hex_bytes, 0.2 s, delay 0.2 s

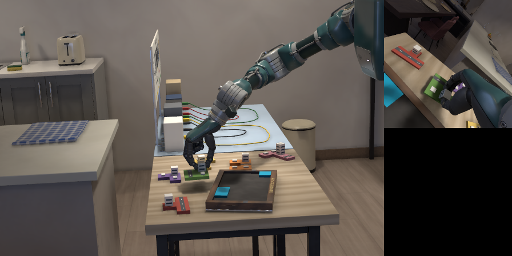R -1 534 1740, 1 100 0, -100 1 -8, 18, tips 15 29 124, 23 62 125, 6 62 125, -10 41 57, -22 41 52. Base. Camera 604, -1 24 97, 100 5 0

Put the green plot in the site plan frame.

9B467A7F97FB80789CF7B8008008008008008008008008007F480E7F5800800800800800800
